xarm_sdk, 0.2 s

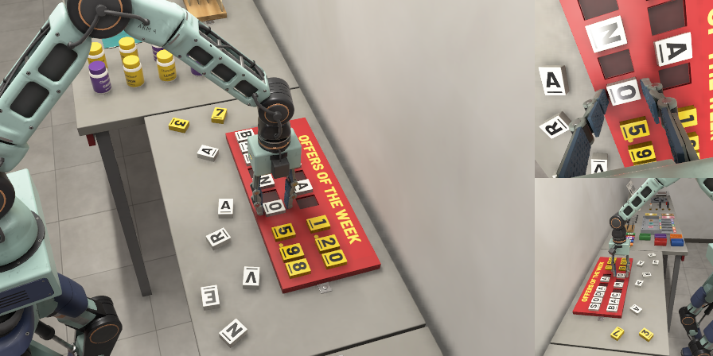R 557 -25 43, 0 -1 -100, 99 -13 1, 53. Base. Camera 208 -770 1007, 28 62 -73, 91 -41 0
arm.set_servo_cartesian([556.9, -24.9, 43.1, 179.7, 0.3, 82.6])
arm.set_gripper_position(327)
base.move(0.0, 0.0, 0.0)

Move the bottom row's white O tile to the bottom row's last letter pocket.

arm.set_servo_cartesian([557.0, -24.7, 43.2, 179.7, 0.3, 82.6])
arm.set_gripper_position(345)
base.move(-0.1, -0.2, 0.0)
